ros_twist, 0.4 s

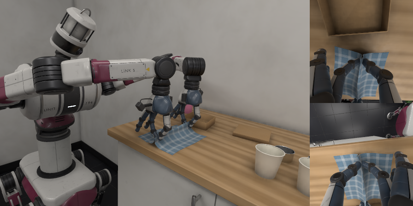R 659 124 39, 0 0 -100, -100 3 0, 0, tips 0 -9 146, 23 85 142, 0 8 148, -23 86 142. L 665 306 40, 0 0 -100, 100 -3 0, 0, tips 0 10 146, 23 -88 140, 0 -7 148, -23 -88 140. Camera 1054 -347 315, -64 72 -25, 74 67 5

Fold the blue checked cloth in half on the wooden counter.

right_twist: {linear: {x: -0.002, y: 0.000, z: 0.008}, angular: {x: 0.00, y: 0.00, z: 0.00}}
right_gripper: {position: 0.000}
right_thumb: {thumb_x: 0.000, thumb_y: 0.000, thumb_z: 0.000}
right_index: {index_x: 0.000, index_y: -0.013, index_z: 0.005}
right_middle: {middle_x: 0.000, middle_y: 0.000, middle_z: 0.000}
right_ring: {ring_x: 0.000, ring_y: 0.000, ring_z: 0.000}
left_twist: {linear: {x: 0.000, y: 0.000, z: 0.006}, angular: {x: 0.00, y: 0.00, z: 0.00}}
left_gripper: {position: 0.000}
left_thumb: {thumb_x: 0.000, thumb_y: 0.000, thumb_z: 0.000}
left_index: {index_x: 0.000, index_y: 0.004, index_z: 0.003}
left_middle: {middle_x: 0.000, middle_y: 0.000, middle_z: 0.000}
left_ring: {ring_x: 0.000, ring_y: 0.004, ring_z: 0.003}
